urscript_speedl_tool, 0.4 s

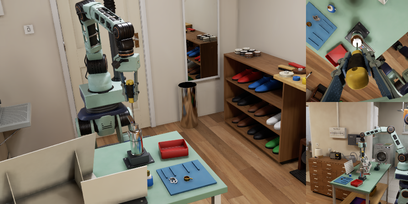R -137 512 1359, 0 100 1, -97 0 23, 28. Base. Camera 838, -3 37 93, 100 8 0

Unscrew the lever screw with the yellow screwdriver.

speedl(in_tool([-0.001, -0.004, 0.000, -0.02, -0.01, -1.59]), a=5)
rq_move(220)
set_base([0.000, 0.000, 0.000])
